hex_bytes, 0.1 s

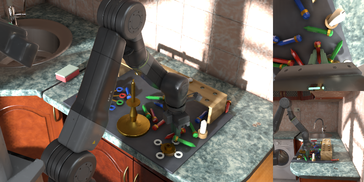R 148 971 1035, 7 100 3, 45 0 -89, 13. Base. Camera 996, 0 60 80, 100 0 0

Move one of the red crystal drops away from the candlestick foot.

800800800800800800BFF800800800
